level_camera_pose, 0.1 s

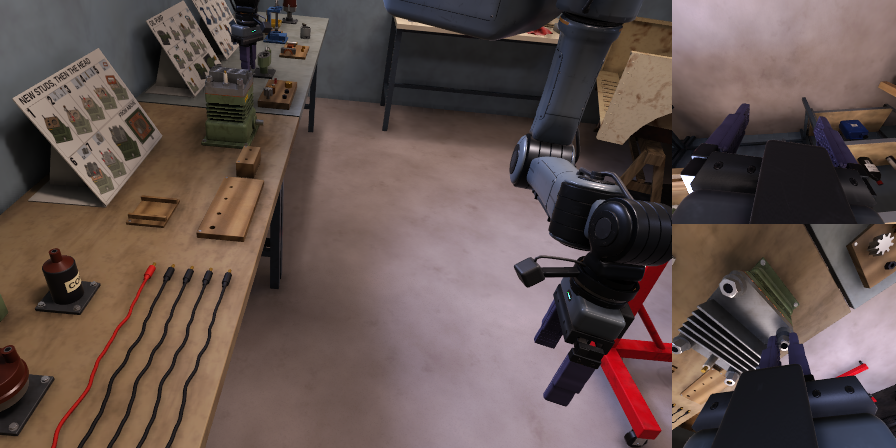R -243 456 1520, 0 100 0, 53 0 85, 16. L 324 481 408, -11 99 -6, -26 -9 -96, 94. Base. Camera 673, 5 57 82, 100 -8 0
R439614630500600500553500585016 L581620352489599494474491404094 B500500500

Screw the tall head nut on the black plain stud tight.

R439614630500600500586500551000
